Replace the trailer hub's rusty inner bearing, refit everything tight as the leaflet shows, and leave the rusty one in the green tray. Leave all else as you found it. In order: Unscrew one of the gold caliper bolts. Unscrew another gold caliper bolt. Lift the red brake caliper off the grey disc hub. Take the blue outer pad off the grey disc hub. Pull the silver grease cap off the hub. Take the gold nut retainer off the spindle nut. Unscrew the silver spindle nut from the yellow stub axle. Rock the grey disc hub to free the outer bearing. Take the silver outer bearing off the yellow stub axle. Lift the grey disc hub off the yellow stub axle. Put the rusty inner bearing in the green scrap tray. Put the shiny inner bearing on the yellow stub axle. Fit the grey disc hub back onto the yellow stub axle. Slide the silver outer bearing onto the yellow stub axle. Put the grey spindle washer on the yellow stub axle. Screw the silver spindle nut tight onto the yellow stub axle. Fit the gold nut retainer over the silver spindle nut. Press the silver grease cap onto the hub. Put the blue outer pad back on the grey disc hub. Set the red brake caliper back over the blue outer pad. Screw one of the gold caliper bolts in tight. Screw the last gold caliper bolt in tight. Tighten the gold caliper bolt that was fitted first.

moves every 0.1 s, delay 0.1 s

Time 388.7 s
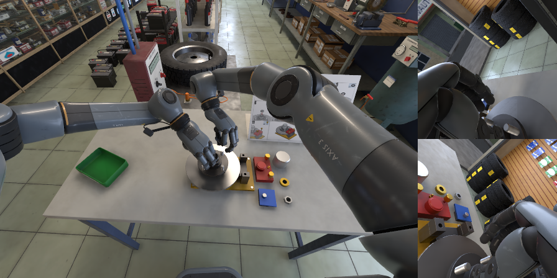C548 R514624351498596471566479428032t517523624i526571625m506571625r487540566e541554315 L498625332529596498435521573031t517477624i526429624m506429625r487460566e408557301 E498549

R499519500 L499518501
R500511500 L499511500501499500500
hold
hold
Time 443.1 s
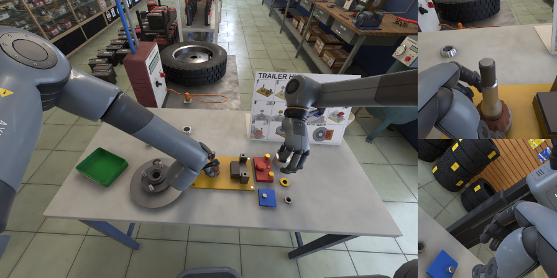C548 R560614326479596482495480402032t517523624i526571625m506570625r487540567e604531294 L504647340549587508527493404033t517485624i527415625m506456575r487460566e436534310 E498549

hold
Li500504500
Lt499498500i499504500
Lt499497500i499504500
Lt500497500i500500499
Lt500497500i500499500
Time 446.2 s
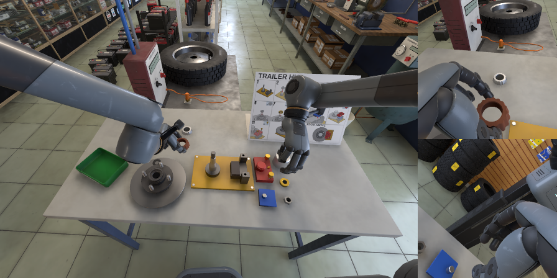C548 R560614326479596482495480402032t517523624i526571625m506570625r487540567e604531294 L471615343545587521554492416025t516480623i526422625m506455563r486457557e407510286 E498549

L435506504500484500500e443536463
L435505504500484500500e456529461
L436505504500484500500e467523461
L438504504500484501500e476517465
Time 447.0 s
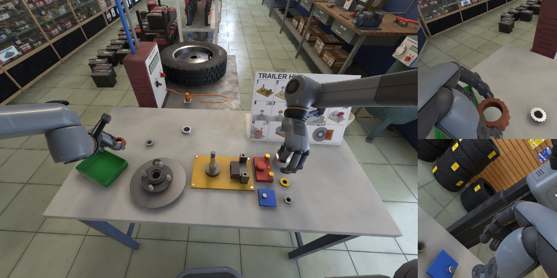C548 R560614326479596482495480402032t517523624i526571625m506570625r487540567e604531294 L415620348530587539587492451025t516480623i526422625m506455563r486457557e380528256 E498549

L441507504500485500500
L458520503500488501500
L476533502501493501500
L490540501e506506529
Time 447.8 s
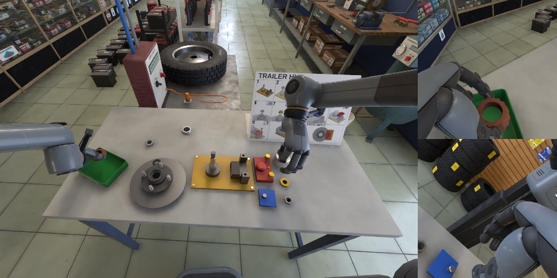C548 R560614326479596482495480402032t517523624i526571625m506570625r487540567e604531294 L395640350522587545594492468025t516480623i526422625m506455563r486457557e381533265 E498549

hold
hold
L500500500
L500506500
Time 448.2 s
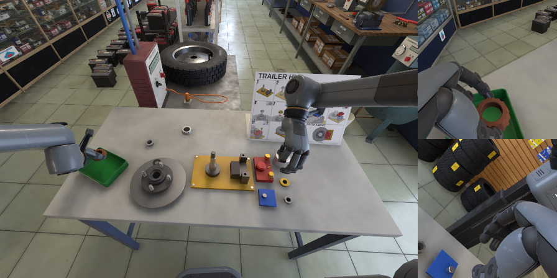C548 R560614326479596482495480402032t517523624i526571625m506570625r487540567e604531294 L395640350522587545594492467025t516480623i526422625m506455563r486457557e381533266 E498549

L499517498t505481496
L499523498
L500524499
L500521500
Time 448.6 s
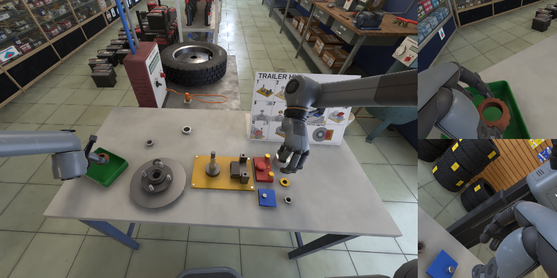C548 R560614326479596482495480402032t517523624i526571625m506570625r487540567e604531294 L395649349522587544594492467025t517480623i526422625m506455563r486457557e383537271 E498549

L500516500
L500510499t502490499i499510499
L500504499t499500500i500501500
Lt500501500i500499500
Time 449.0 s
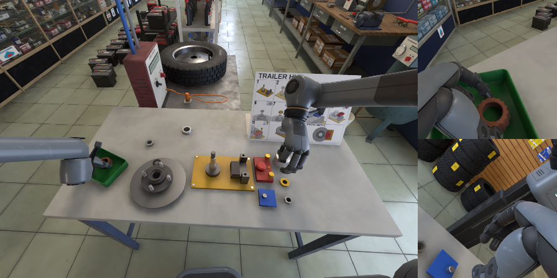C548 R560614326479596482495480402032t517523624i526571625m506570625r487540567e604531294 L395654349522587545594492467026t517481624i526421625m506455563r486457557e383540274 E498549

Lt500501500i500498500
Lt500502500i500498500
Lt500503500i500498500
Lt500510500i501495500m500501504r500501504
Lt499511500i500497500m500500506r500501505
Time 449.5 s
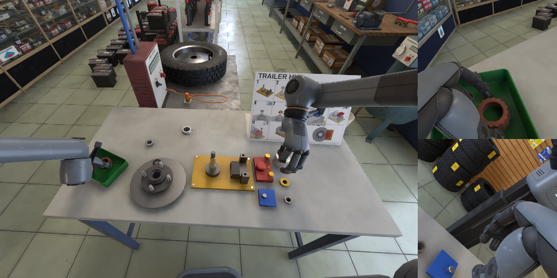C548 R560614326479596482495480402032t517523624i526571625m506570625r487540567e604531294 L395654349522587545594492468032t517485624i527417625m506456564r486457558e383540274 E498549

Lt499510500i500499500m500500506r500501505
Lt500503500i500501500m500500506r500501505
Lt500499500m500501505r500501504
Li500501500r500501503
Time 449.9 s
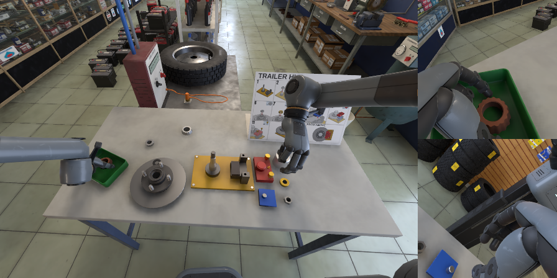C548 R560614326479596482495480402032t517523624i526571625m506570625r487540567e604531294 L395654349522587545594493468040t517493624i527416625m506456573r487459565e383540274 E498549

Lt500498500m500500502r500501502
hold
Lt500496500i499505500
L500490500t501488500i499513499m500500497r500500497
L500473500t501480498i498519497
L502461501t500504500i501495500m500500501r500500501
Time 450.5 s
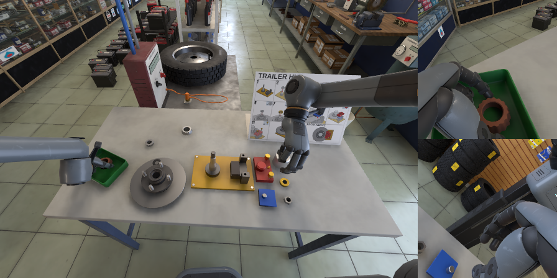C548 R560614326479596482495480402032t517523624i526571625m506570625r487540567e604531294 L395651349522587545594493468026t517484624i526425625m506456573r487460565e382537270 E498549

L505458502500501500500
L505472503
hold
hold
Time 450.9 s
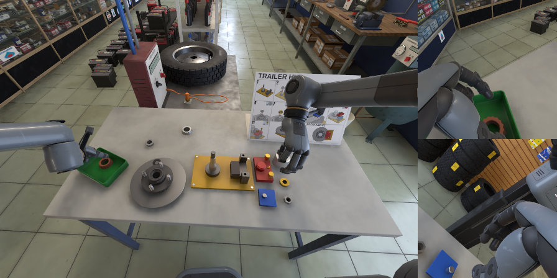C548 R560614326479596482495480402032t517523624i526571625m506570625r487540567e604531295 L396637350522587545594493467036t517490624i527417625m506456575r487460567e380533264 E498549

hold
hold
L500499499
L500503499
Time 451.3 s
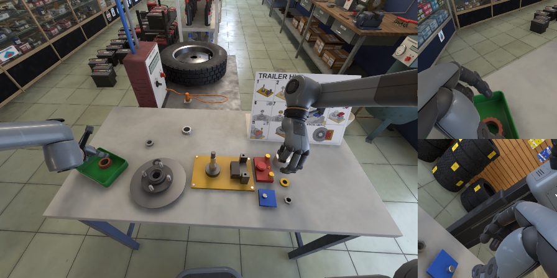C548 R560614326479596482495480402032t517523624i526571625m506570625r487540567e604531294 L396637350523587544594492467037t517491624i527417625m506456575r487460567e381533264 E498549

L497516498
L496521498
L500498500
L509472506t500503500i500497500
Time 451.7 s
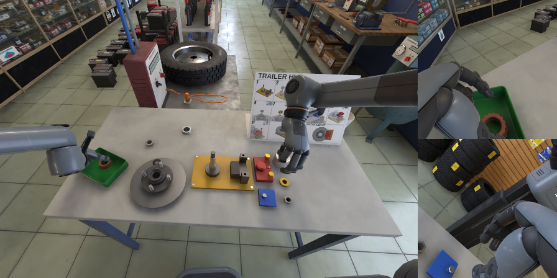C548 R560614326479596482495480402032t517523624i526571625m506570625r487540567e604531294 L395642349523587544594492467037t517491624i527417625m506456575r487460567e381534265 E498549

L526469515501502500500t500507500i501493500
L541479525500504500500
L549490532500505500500e518496537
L552495536500505500500
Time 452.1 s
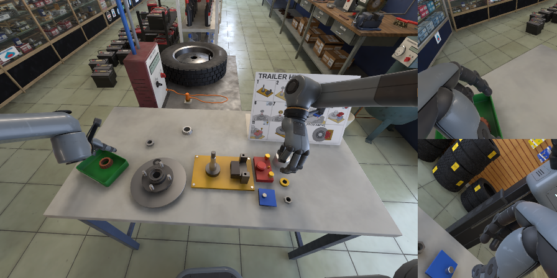C548 R560614327479596482495480402032t517523624i526571625m506570625r487540567e604531295 L408631358524586544593493463047t517497624i527411625m506456575r487460567e385532274 E498549

L552496535500505500500
L552496533500505500500
L552495532500505500500
L552495532500505500500e533505534
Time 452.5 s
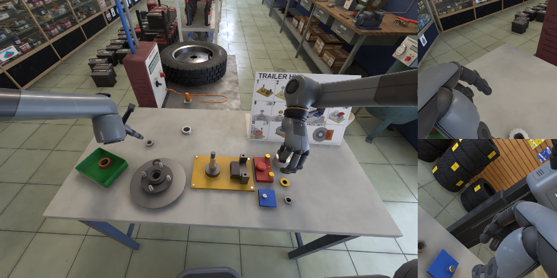C548 R560614326479596482495480402032t517523624i526571625m506570625r487540567e604531294 L431630373527587542590493456048t517498624i527410625m506456575r487460567e397534290 E498549

L552496533500505500500e535504531
L552496534501505500500
L551496534501505499500
L550497532500505499500
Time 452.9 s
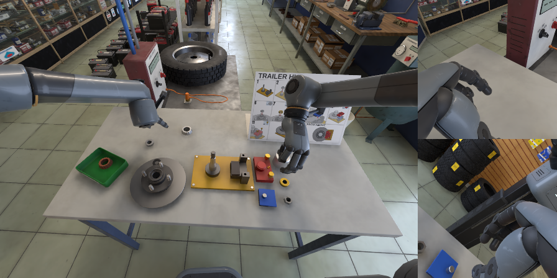C548 R560614326479596482495480402032t517523624i526571625m506570625r487540567e604531294 L454628387530587539586493450048t517498624i527410625m506456575r487460567e413537303 E498549

L547502530500505500500
L540512525501504500500
L523526515501502500500
L507533505
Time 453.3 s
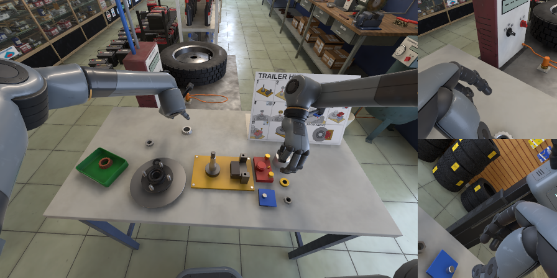C548 R560614326479596482495480402032t517523624i526571625m506570625r487540567e604531294 L473631399533587537583492444048t517498624i527410625m506456575r487460567e428546310 E498549

L498522501
L497507499
hold
hold
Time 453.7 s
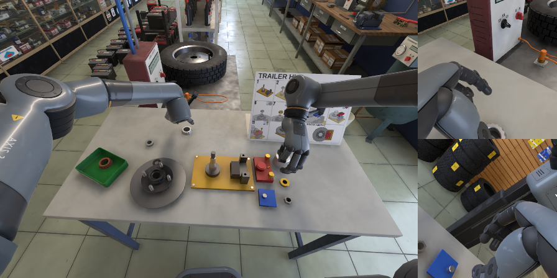C548 R560614326479596482495480402032t517523624i526571625m506570625r487540567e605531294 L474639400533587537583492444048t517498624i527410625m506456575r487460567e430550311 E498549

hold
L500502500t500501500
L502509497t500499500i500502500
L504517493t500492500i499508500m500500499r500500499
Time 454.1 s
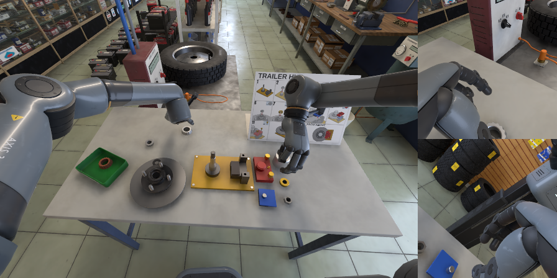C548 R560614326479596482495480402032t517523624i526571625m506570625r487540567e604531294 L474640399533587538583493444048t517498624i527410625m506456575r487460567e430551311 E498549

L504520493t500499500i500502500m500500501r500499500
L503519495t500501500i500498500r500500501
L502517497m500500501r500500501
L500514500
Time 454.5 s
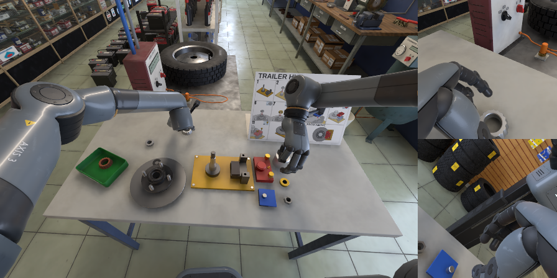C548 R560614326479596482495480402032t517523624i526571625m506570625r487540567e604531294 L476648397533587537583492444045t517496624i527412625m506456575r487460567e432555311 E498549

L499514500
L500514499
L500508500
hold
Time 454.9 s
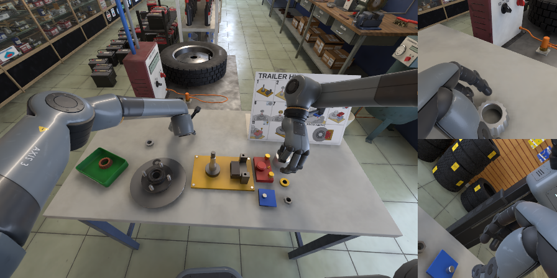C548 R560614326479596482495480402032t517523624i526571625m506570625r487540567e604531294 L476654397533587537583493444046t517496624i527411625m506456575r487460567e434559311 E498549

hold
Lt500499500i500502500
Lt500497500i500504500
Li500504500
Lt500497500i500504500
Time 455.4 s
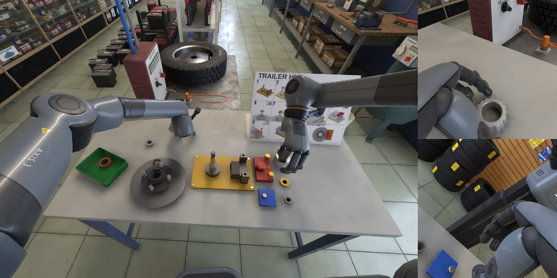C548 R560614326479596482495480402032t517523624i526571625m506570625r487540567e604531294 L476654397533587538583493444042t517494624i527415625m506456575r487460567e434559311 E498549

Lt500497500i500505500
hold
Lt500498500i500505500
Lt500498500i500505500
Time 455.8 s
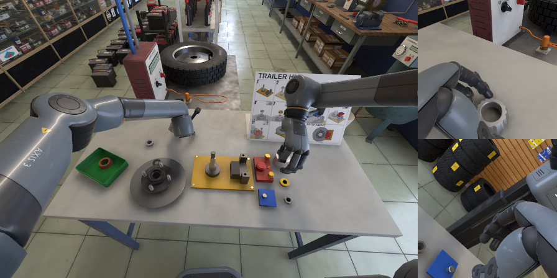C548 R560614326479596482495480402032t517523624i526571625m506570625r487540567e604531294 L476654397533587538583493444037t517492624i527419625m506456575r487460567e434559311 E498549

Lt500498500i500500499
Lt500497500i500498500
Lt500497500
Lt500496500
Lt500496500
Lt500496500
